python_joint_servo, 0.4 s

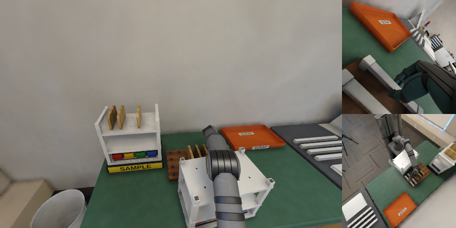R joints 8 53 -10 64 -34 59 94, 580 -224 797, 0 0 -100, 0 -100 0, 13, tips 13 25 105, 18 51 106, 3 51 106. Torso joints 443. Base. Camera 29 147 1439, 85 -10 -52, -12 -99 0
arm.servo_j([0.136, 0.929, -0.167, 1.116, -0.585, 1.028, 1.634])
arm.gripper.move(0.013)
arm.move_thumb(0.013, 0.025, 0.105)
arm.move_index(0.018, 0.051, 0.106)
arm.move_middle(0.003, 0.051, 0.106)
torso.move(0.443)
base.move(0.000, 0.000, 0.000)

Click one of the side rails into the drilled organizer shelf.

arm.gripper.move(0.000)
arm.move_thumb(0.015, 0.047, 0.097)
arm.move_index(0.017, 0.036, 0.101)
arm.move_middle(0.004, 0.045, 0.102)
